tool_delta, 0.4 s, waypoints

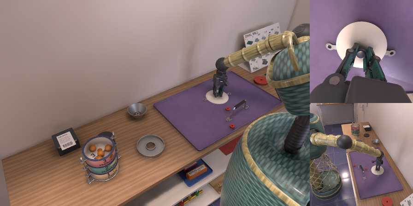R 406 1047 1330, 1 100 0, 99 -1 14, 25. Base. Camera 1087, -2 65 76, 100 3 0

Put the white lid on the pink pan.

R499498497500500500476 B500500500
